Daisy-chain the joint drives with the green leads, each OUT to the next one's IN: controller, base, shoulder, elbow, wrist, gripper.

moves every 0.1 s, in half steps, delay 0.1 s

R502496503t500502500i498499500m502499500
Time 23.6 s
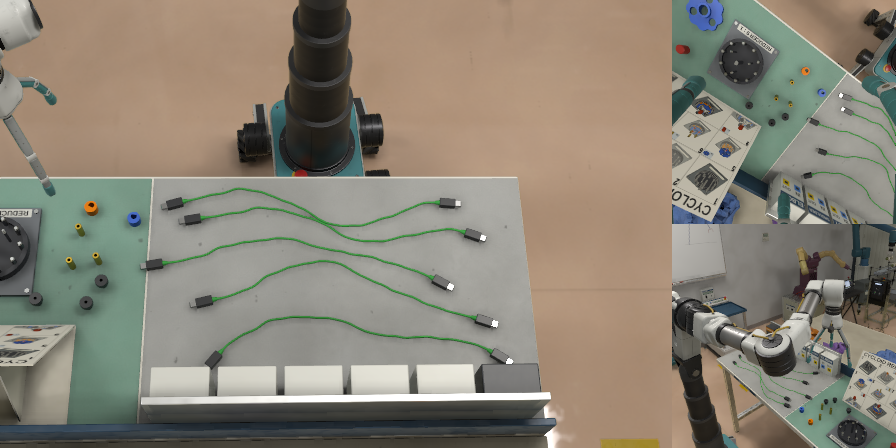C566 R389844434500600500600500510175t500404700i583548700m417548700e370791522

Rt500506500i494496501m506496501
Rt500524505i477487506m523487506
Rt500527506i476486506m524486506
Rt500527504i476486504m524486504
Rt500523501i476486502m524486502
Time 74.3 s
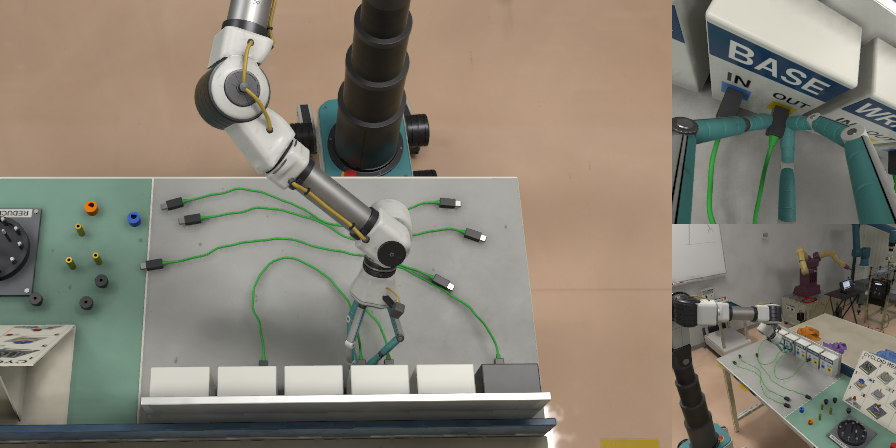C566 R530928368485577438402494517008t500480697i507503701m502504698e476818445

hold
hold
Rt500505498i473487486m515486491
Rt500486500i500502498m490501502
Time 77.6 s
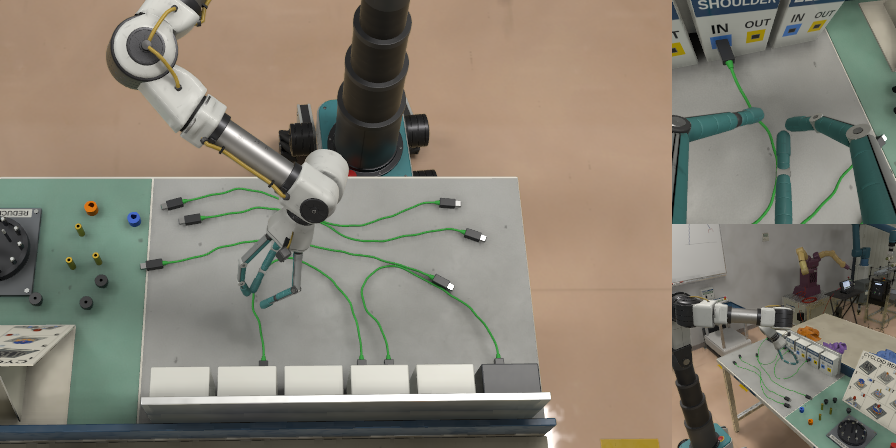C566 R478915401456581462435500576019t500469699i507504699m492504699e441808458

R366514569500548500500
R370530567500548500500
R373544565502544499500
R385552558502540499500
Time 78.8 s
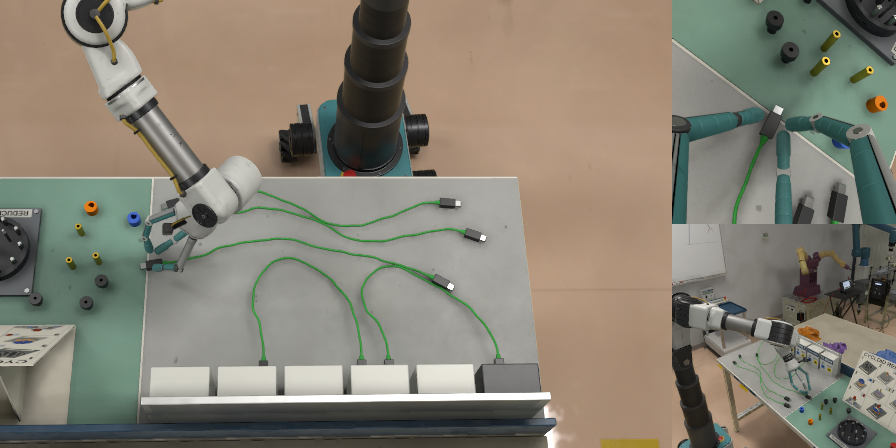C566 R433928424443582491484500599019t500469699i507504699m492504699e422812477

hold
hold
R503496501
Re502494496
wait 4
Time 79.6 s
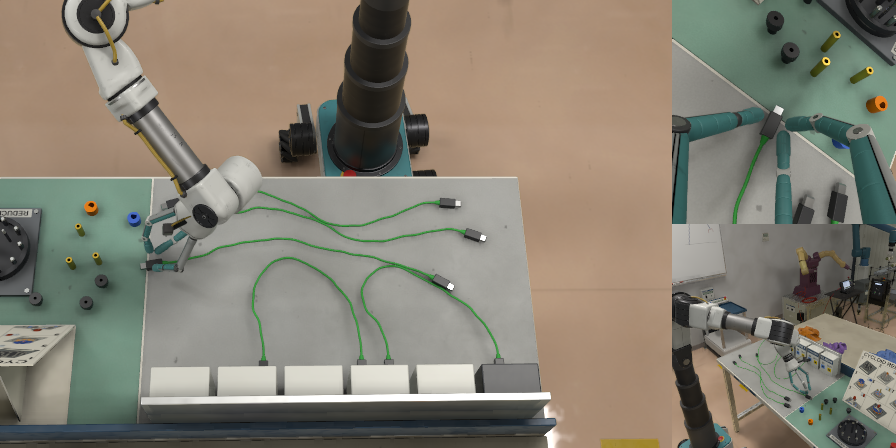C566 R433928424443582491483500599019t500469699i507504699m492504699e423811476

R501512502500498500500
R501526502
R499536503500496500500
R499538503
R500534504
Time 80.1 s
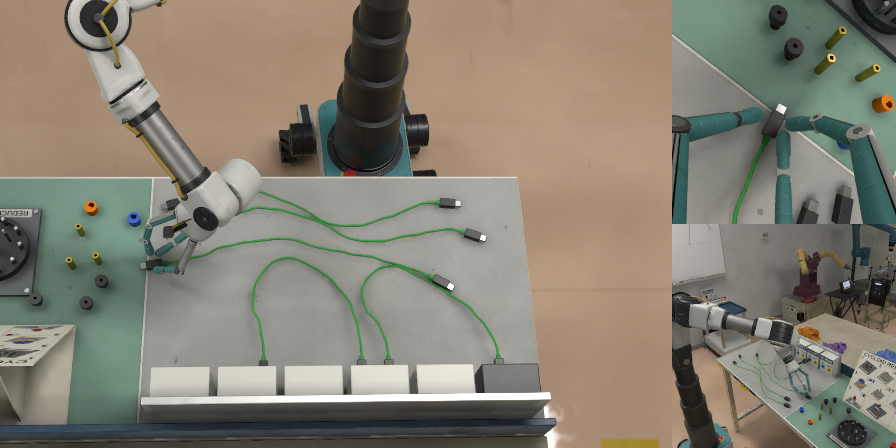C566 R433932424443582490482500598019t500469699i507504699m492504699e424813475

R502528503
hold
R504508502
Rm499501501
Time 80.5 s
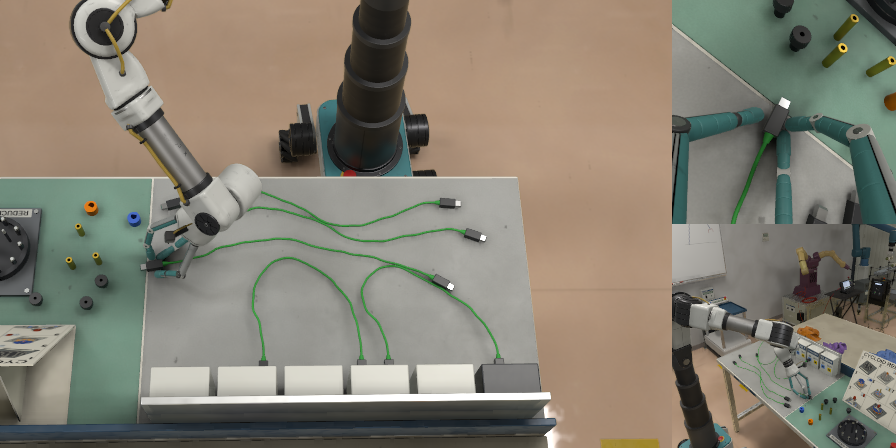C566 R433937424443582490482500598018t500469699i507504699m493504699e425816474

Rm497501502
Rm495501503
Rm492502504
Rt500504501i496498500m502497501
R498500501m503497500
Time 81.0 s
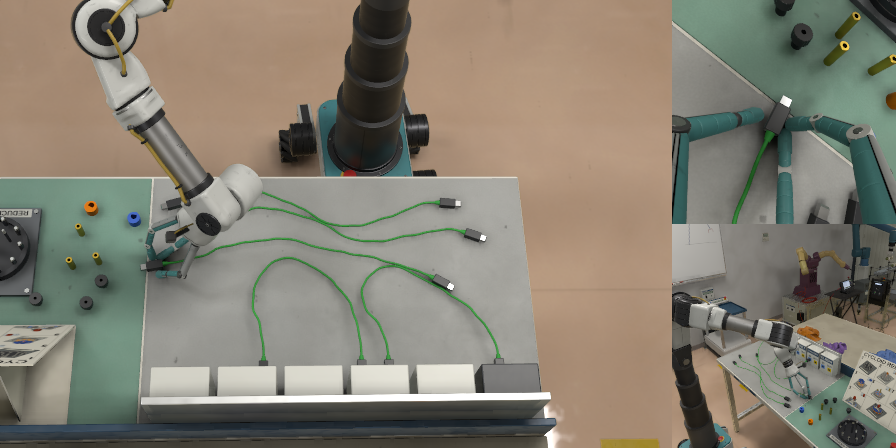C566 R433937424443582489482500598018t500469699i507504699m495504699e426816474

Rt500505500i496497500
Rt500506500
Rt500506499i495499499
Rt500508498i488495495m509494496
R499486503t500522492i470484484m527484485
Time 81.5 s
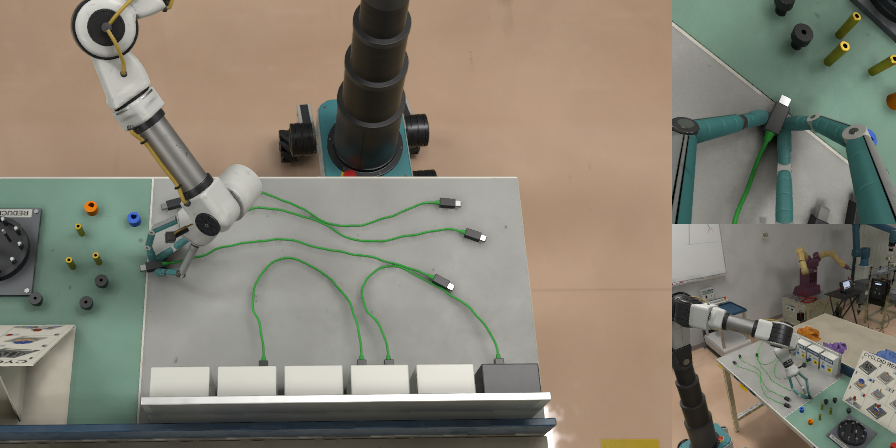C566 R433938424443582489482500598011t500475700i507503701m497502699e426816474

R501466502t500536484i455475469m542475470
R506442491500490500500t500530488i461478475m537478476
R518420472500470500500t500525491i464480478m534479479
R530414453500450500500
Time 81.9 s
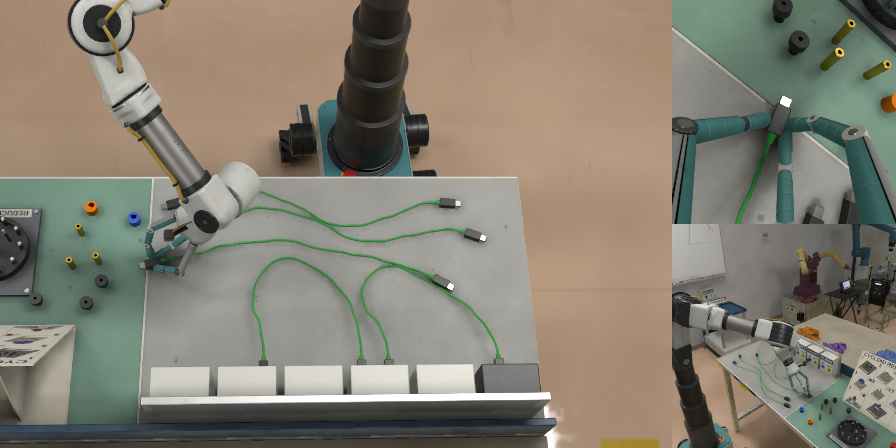C566 R433934424444582489480500598007t500479697i505502700m498503699e424814475

R538416436500432500500
R543434426498422501500e476458522
R545452420498416501500e481464519
R544472419499416503500
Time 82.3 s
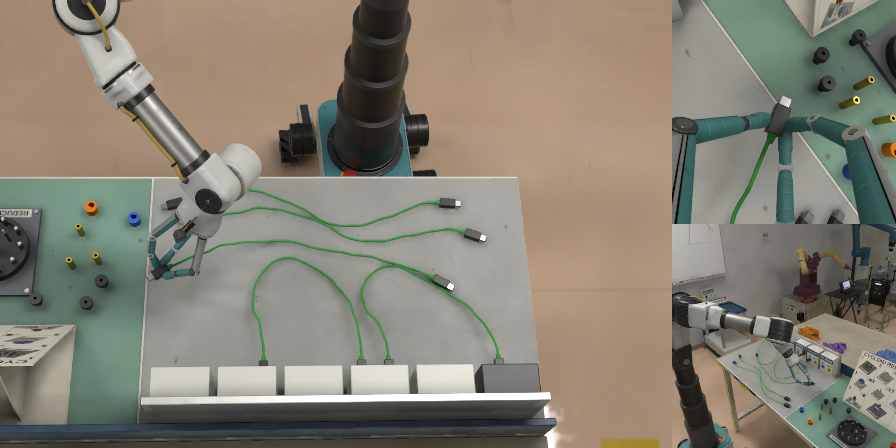C566 R438921413451582471449500586007t500479698i505502700m498503699e420806479

R544488416499414503500t500527490i462478476m535478477
R543504414499414503500t500525491i464480478m533479479
R542516413500414504500t500527490i462478476m535478477
R539526412500422504500t500531488i458476472m539476473
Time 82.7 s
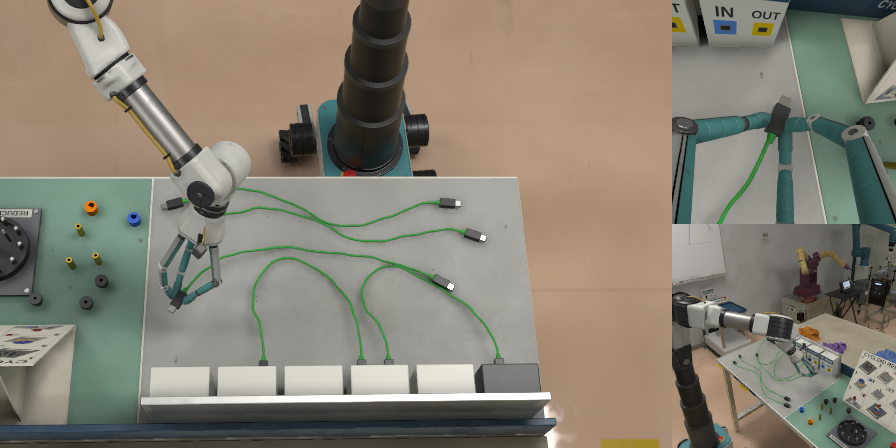C566 R447919397469582452415499552007t500479698i505502700m498503699e418803480

R534532411501432506500t500535486i454474468m543473469e531504459
R526530418500450504500t500536485i452473465m545472467
R517524428499468503500
R509518443498482501500t500533487i455475469m542474471
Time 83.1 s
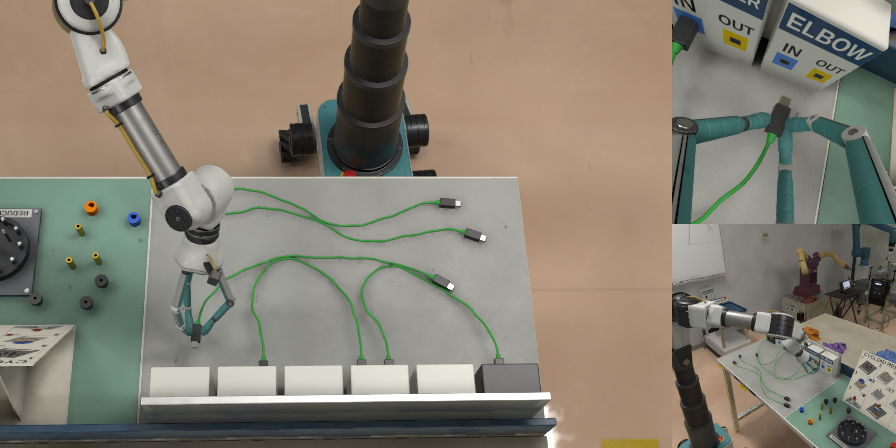C566 R454924382488582444401496515007t500479697i505502700m499503698e422803475

R505514455t500525491i463479477m534479479
R503510467i464480478m533479479
hold
hold
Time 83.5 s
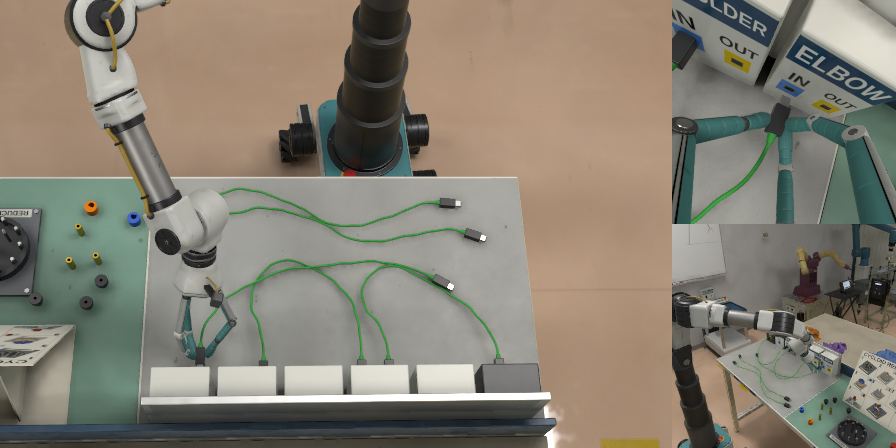C566 R455927373492582443400496507007t500479697i505502700m498503699e427805470

R501498502
hold
hold
R501498502498500501500
R502498499
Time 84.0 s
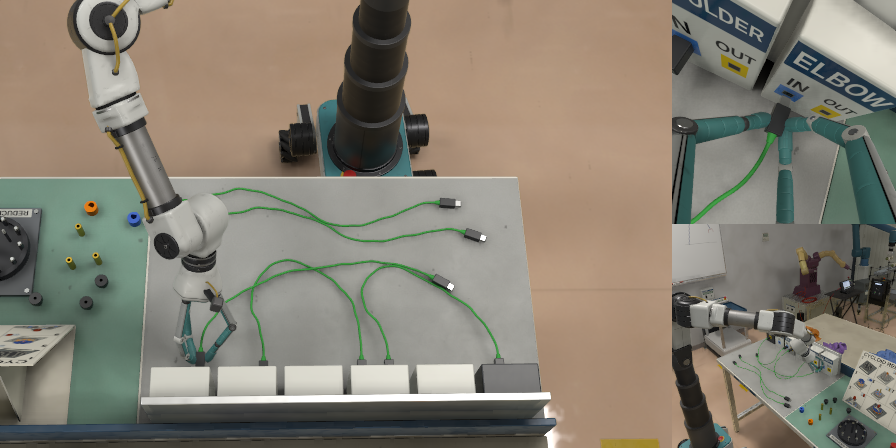C566 R455928372492582443400496507007t500479697i505502700m498503699e428806469

R502500499498502501500
R502498496
R503498493
R503496489
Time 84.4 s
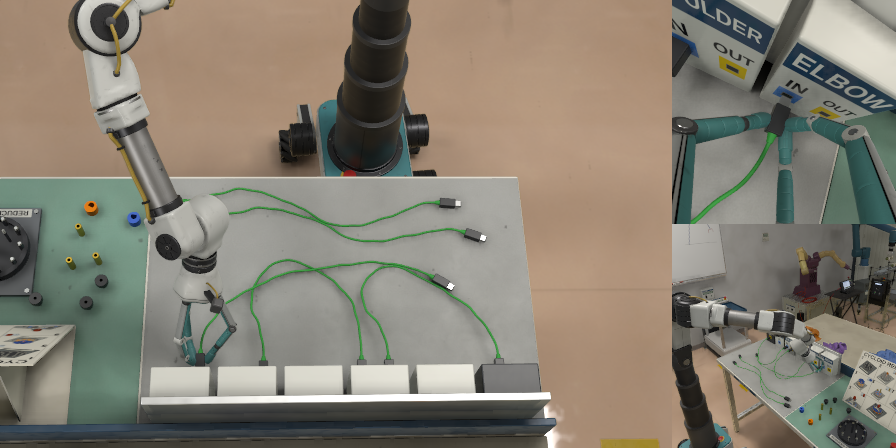C566 R455928371492581442400496508007t500479697i505502700m498503699e428806469

R504496483500500504500
R505496478500500507500
R507496477498500508500
R505496478499500510500t500529489i460477474m538477475
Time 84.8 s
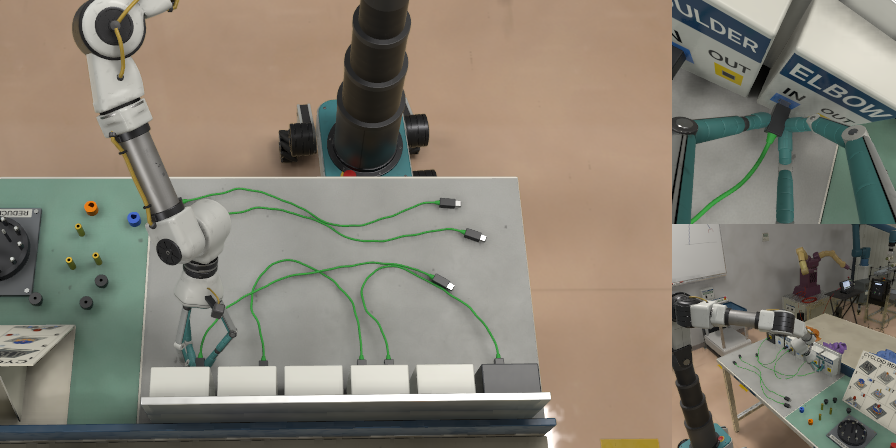C566 R455928368490581442401494508007t500479697i505502700m498503699e430806467

R504496481499500510500t500533487i456475470m542474471
R503496486499500510500t500536485i452472466m546472467
R501496494498500501500
R498496501497500492500
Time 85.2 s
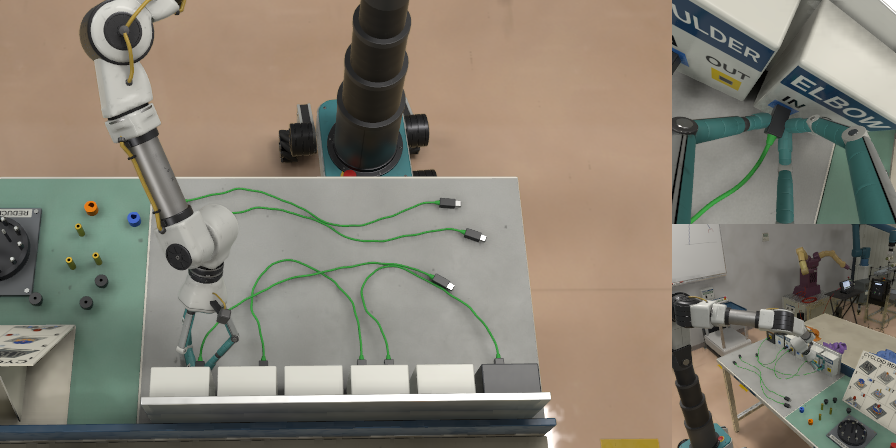C566 R455928367486581443401488508006t500479697i504503699m498503699e433807464

R499496503498500489500
hold
hold
R503496501
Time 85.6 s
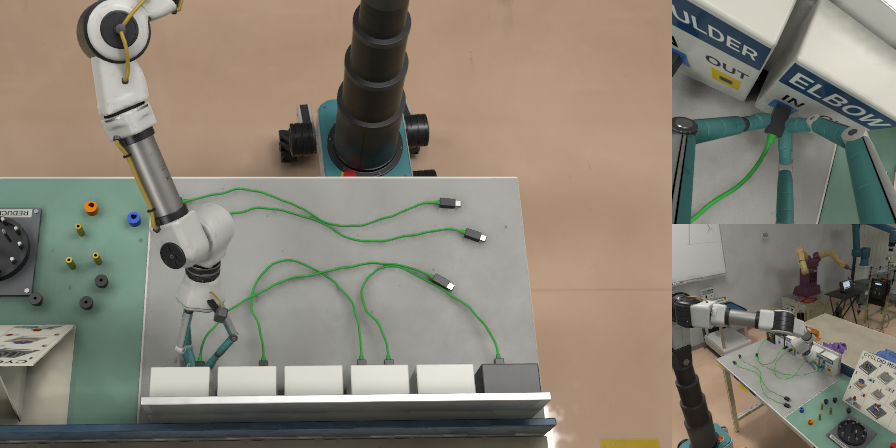C566 R455928367489581442401492508006t500479697i504502700m498503699e431807466

hold
hold
Rt500492500i503502500m494502501
Rt500488500
Rt500486500
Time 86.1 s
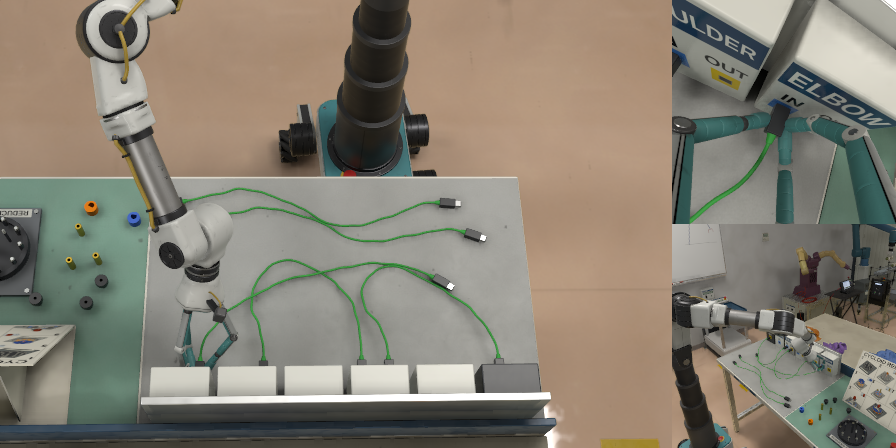C566 R455928367489581442401492508008t500478697i505502700m498503699e431807466

Rt500492501
Rt500503501i501500500
Rt500507501m499499500
Rt500507500
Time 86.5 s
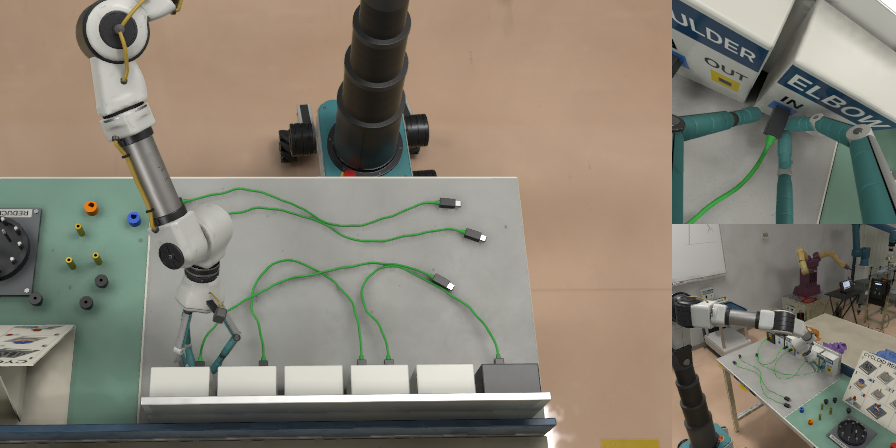C566 R455928367490581442401493508020t500469698i507505700m493505699e431807466

Rm499498500
Rm498498500
Rm498497500
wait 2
Rm499498501
Rm500498501
Rm500499501
Rm500499500
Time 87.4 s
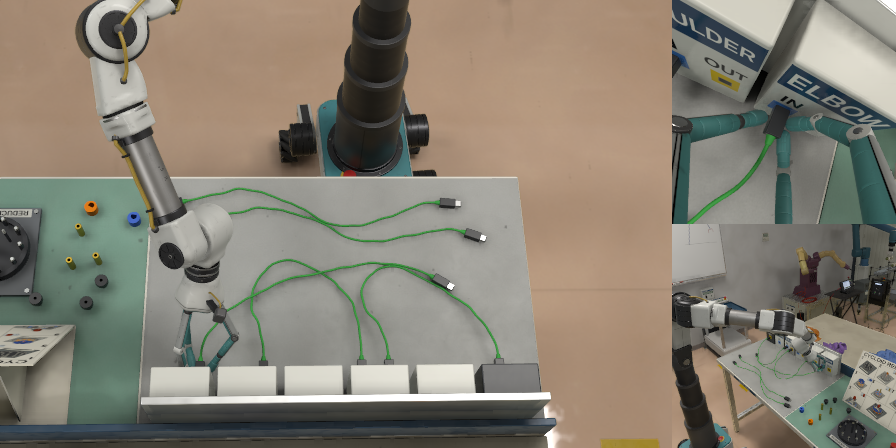C566 R455928367490581442401493508016t500473698i507505700m492504700e431807466

Rm500500499
Rm500500498
Rm500500497
Rm499499498
R503496505
R504486510m499498501e497490502
R502468515501498497500m500498503
R512448530501492494500m501497503
R527434551505482490500m503497503e450466548
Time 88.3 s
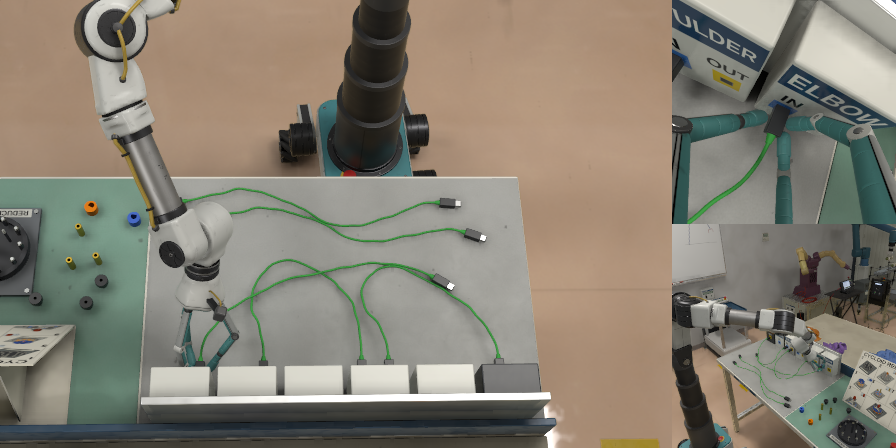C566 R455926367490581442401493507018t500473698i508505700m491505700e430805467

R560438562511472491500m504496500e452472548
R596456560516464495500t500498501m502500499
R629474552517462501500t500497501m500502498
R646484548519460504500t500497501m498502498
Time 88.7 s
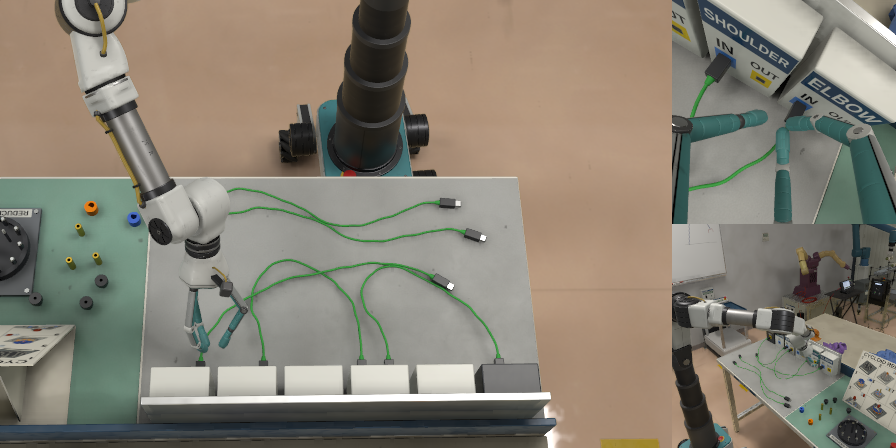C566 R463917376501584445400497494015t500473698i508505700m494502701e424800473

R650488548519460507500t500498501
R651488550519460507500t500498501m499501500e548492452
R651490550519460507500e558490445
R650490548519460507500e566494443
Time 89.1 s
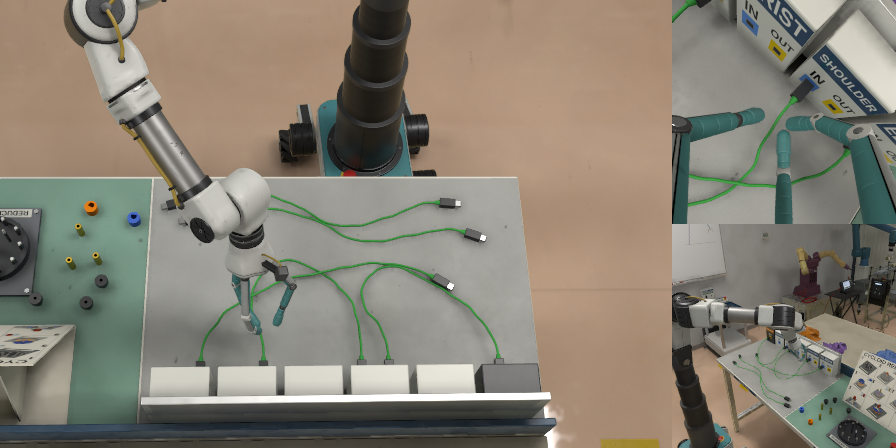C566 R488916384509589456404496472019t500469699i508504700m493504699e429799467

R650490548519460507500e571498444
R650488548519462507500e576500443
R650490548519462507500e583500444
R650496548519462507500
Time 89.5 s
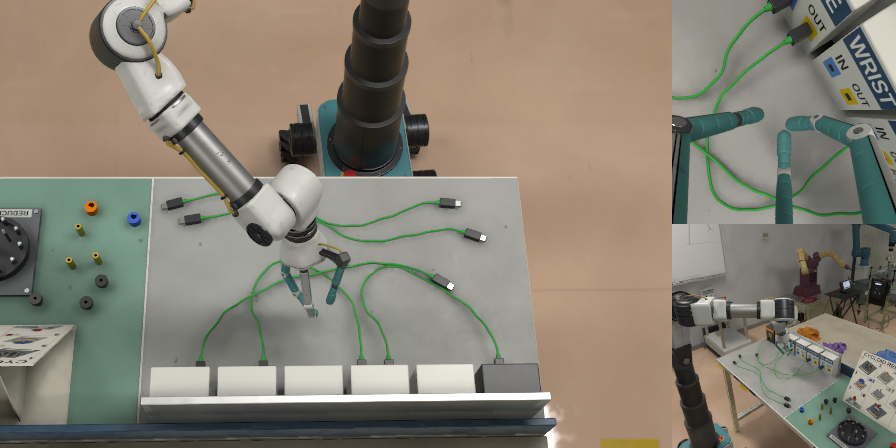C566 R510915391514593467412496453020t500469700i508504700m493504700e441797457

R651500545517462508500
R651510545518462510500
R650526548516462511500
R646540546515464512500
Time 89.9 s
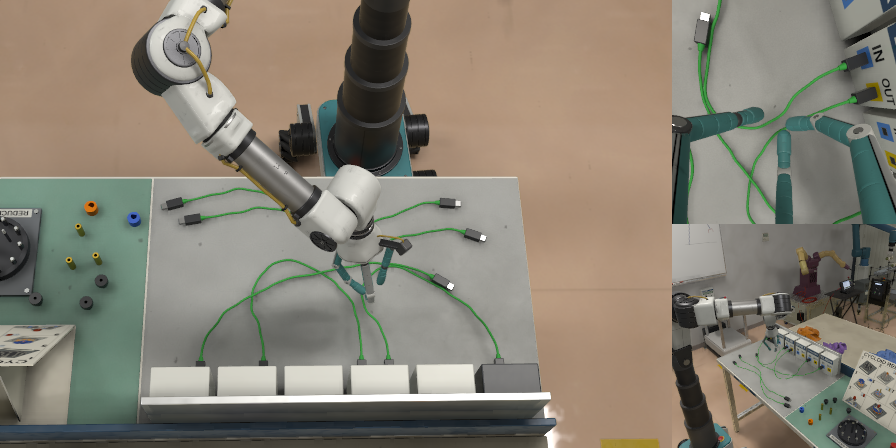C566 R537915401515597481426498433020t500469700i508504700m493504700e458798448

R638550544512466511500
R627552541510470513500e633548479
R606546533508476509500
R580534526505482508500
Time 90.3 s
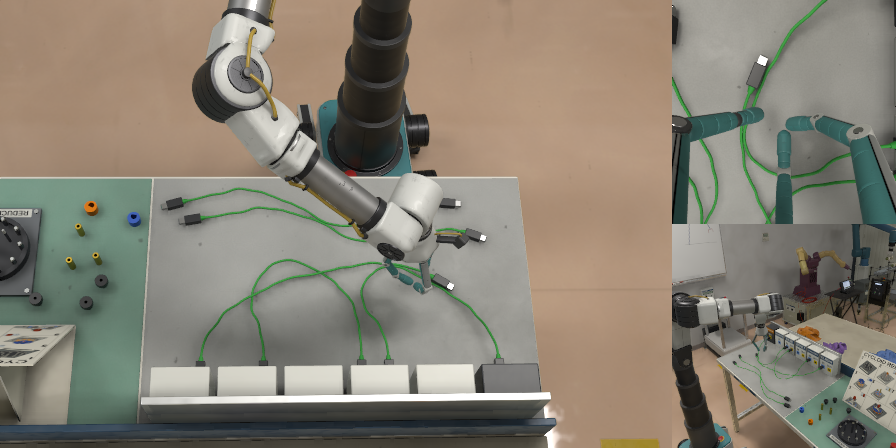C566 R557922407511599491439500420020t500469700i508504700m493504700e480806442

R549524519503488505500
R525510510
hold
R504498502
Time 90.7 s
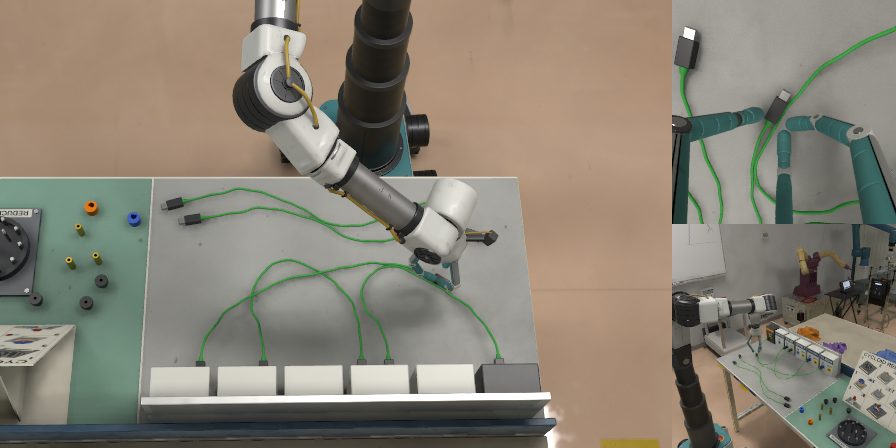C566 R570928412507600496448500414020t500469700i508504700m493504700e492810441

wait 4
R500498500
hold
hold
hold
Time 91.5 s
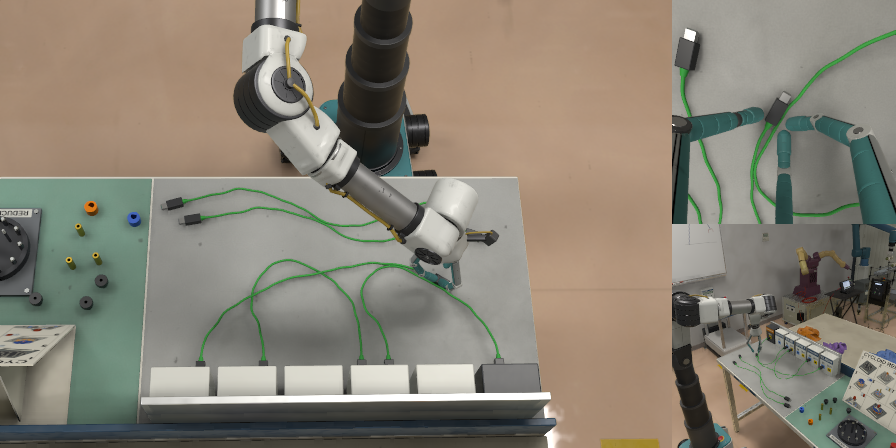C566 R570928412507600495448500414020t500469700i508504700m493504700e493811441

R506512501
R509526499
R510536501
R507538500500502500500
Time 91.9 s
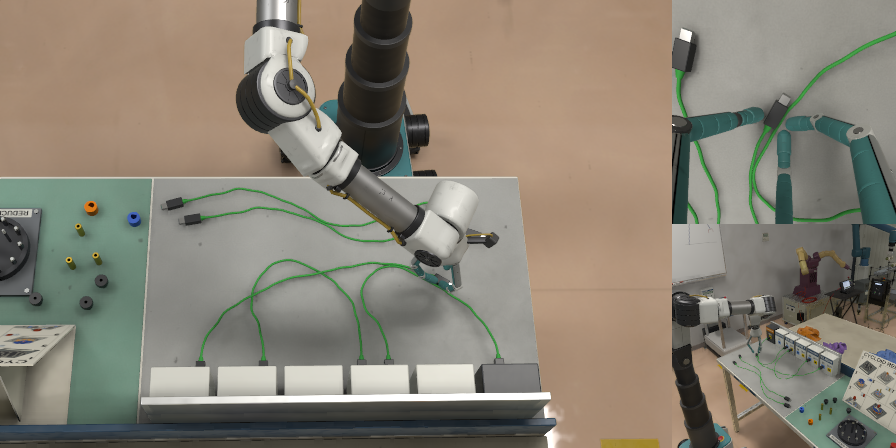C566 R571931411507600496448500414020t500469700i508504700m493504700e493812442

R504534502
R504526502
R502516503
R502508503
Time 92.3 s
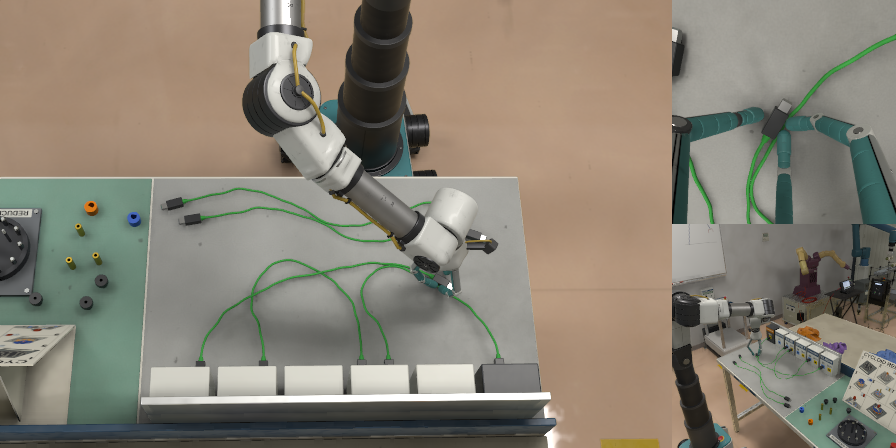C566 R571936411507600496448500415020t500469700i508504700m493504700e496816443

hold
hold
Rt500503500i497498500m503498500
Rt500505500i495497500m505497500
Rt500505500
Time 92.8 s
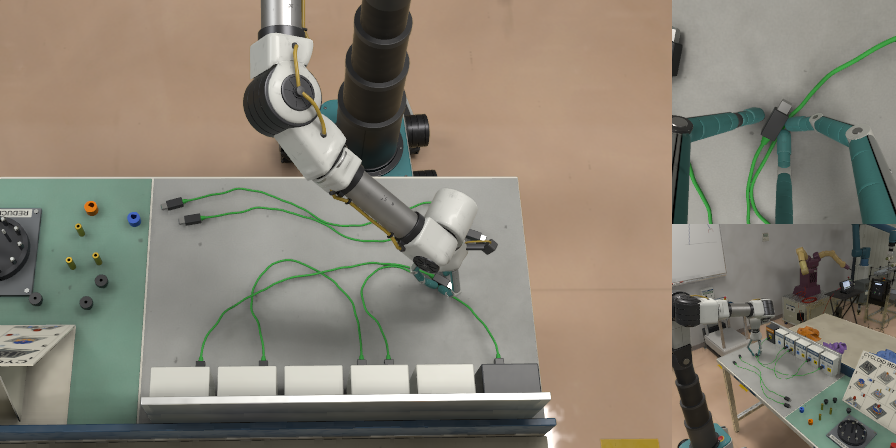C566 R571937412507600496448500415016t500471700i506504700m494504700e496817443

Rt500505500i495497500m505497500
Rt500505500i494497499m506497499
R502498503t500502499i496498498m504498498
R504492518500496500500t500518495i478488489m522487489
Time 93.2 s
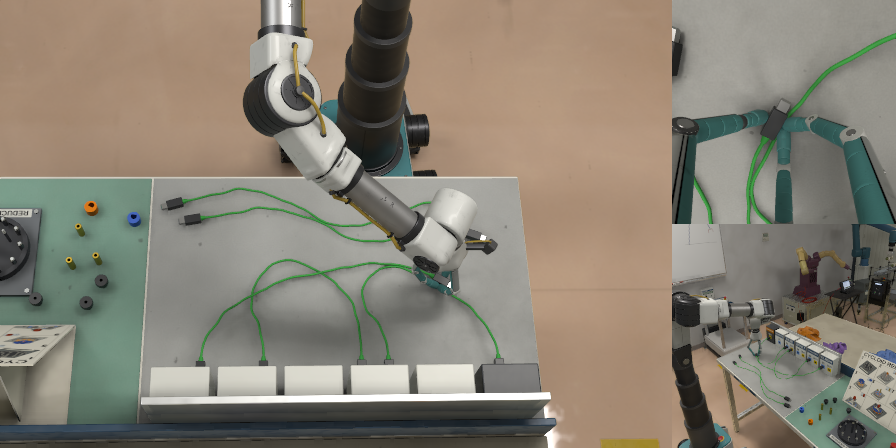C566 R571937412507600496448500415011t500475700i505502701m496502701e496817443

R507486534500492500500t500533487i460478475m539478475
R508492542500492500500t500542482i450472464m550471464
R507502541500492500500
R505508530m549471464
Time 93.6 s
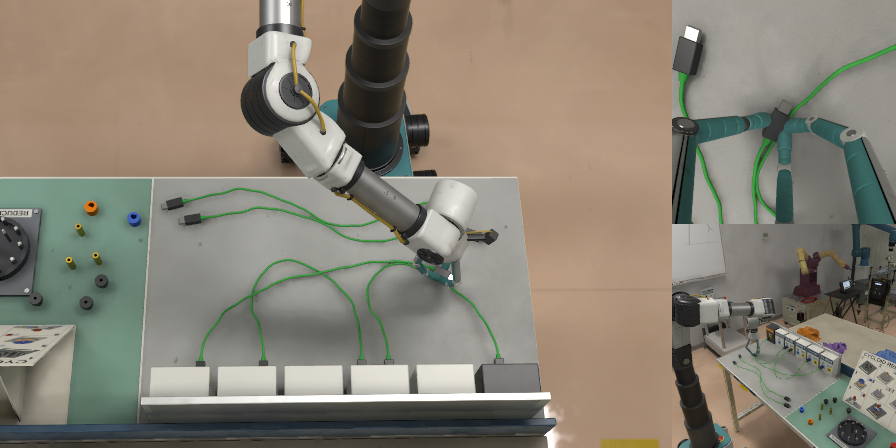C566 R572936416508600496451500413006t500479698i503502700m497503700e495815442

hold
hold
hold
hold
hold
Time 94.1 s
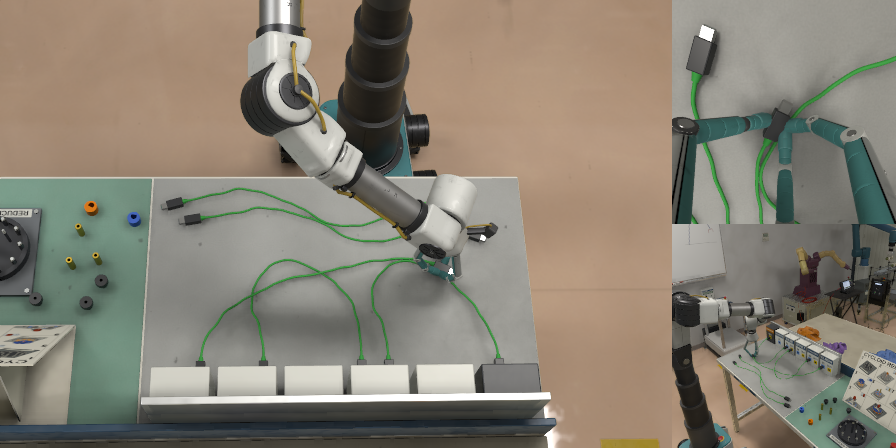C566 R572937419508600496452500412006t500480697i504503700m497503700e495816442

hold
Rt500489500i504502499m495501500
Rt500485500
Rt500485500
Rt500491500
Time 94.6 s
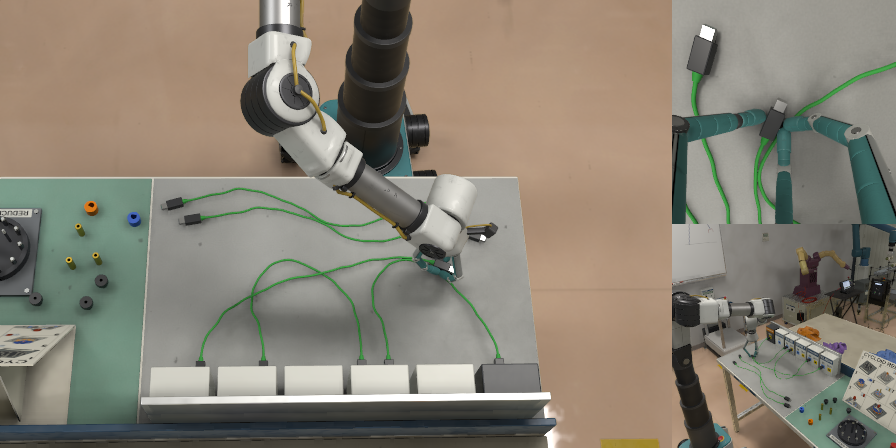C566 R572937419508600496452500412017t500468697i507503699m495503699e495816442

Rt500501501
Rt500505502
hold
hold
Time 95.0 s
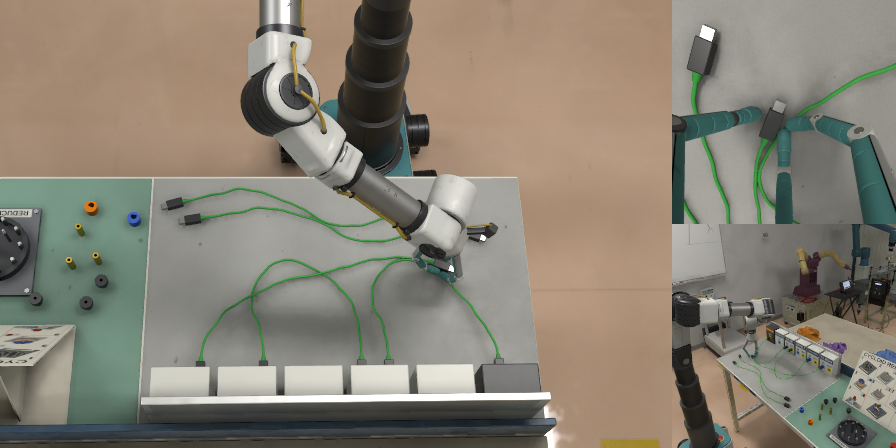C566 R572937419508600496452500412019t500467699i508504699m495503699e495816442

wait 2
R509496499494508494500
R518494498490518487500
R524492497486528481500
R528492496483532477500
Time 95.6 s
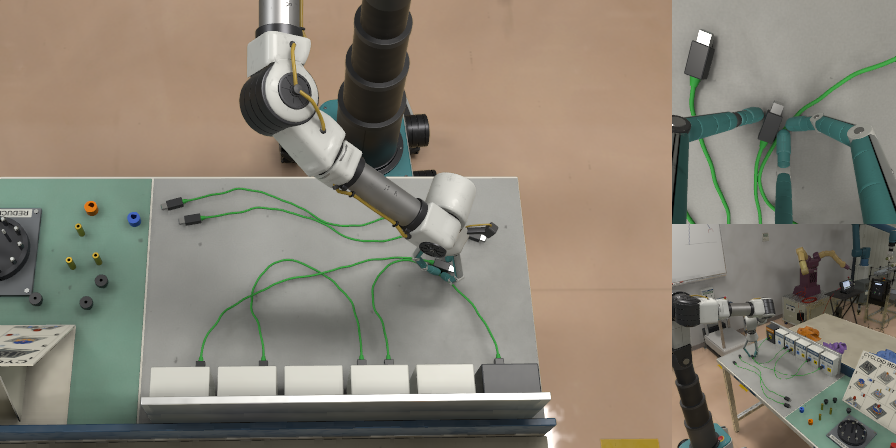C566 R574937418510599494449500414019t500469699i508505699m493504700e494815442

R528496496483532477500e493488497
R524500497485528479500
R516506495487524482500
R505508492490520487500
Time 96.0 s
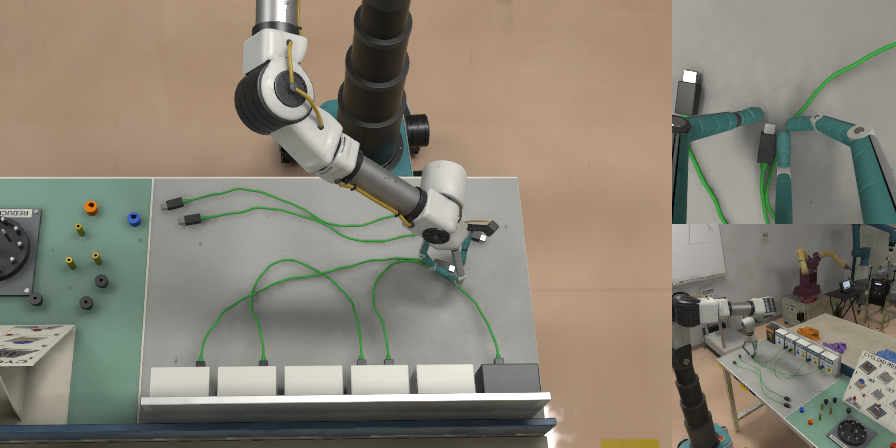C566 R578936416520596482435499424019t500469699i508505699m493504700e493813442

R488508481
R477502470
R473490468498498497500
R472476475496488493500
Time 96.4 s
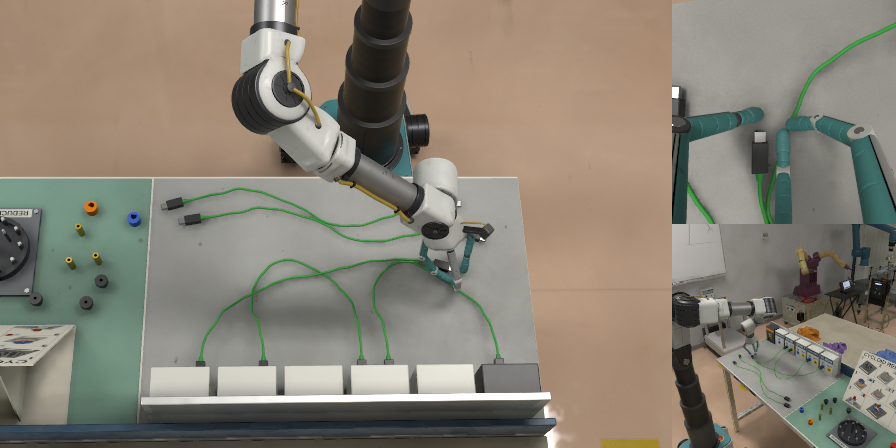C566 R578937413523594476428500430018t500469699i508505699m494502699e491814442

R477462500490474487500
R479456527486460481500
R477462547482450476500
R476472553482446471500
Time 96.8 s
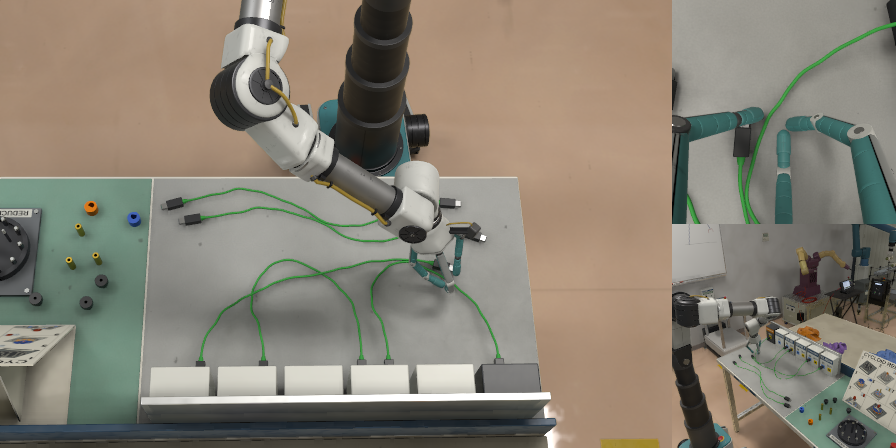C566 R574933411532591475437501422019t500469699i508505699m493504700e482811442

R480484548485454476500
R486490537488464481500
R494492525
R500496514497490495500
